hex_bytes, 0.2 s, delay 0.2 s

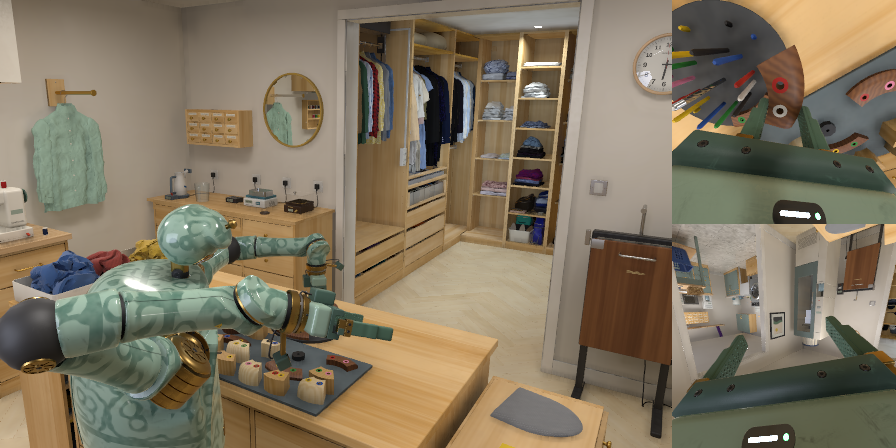R 60 375 824, 92 29 28, -34 21 91, 110. L -59 682 1649, 1 100 0, 21 0 -98, 42. Base. Camera 1671, 0 23 97, 100 -1 0

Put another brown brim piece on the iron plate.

8008008008008008000008008018008108027FAB8D800800800
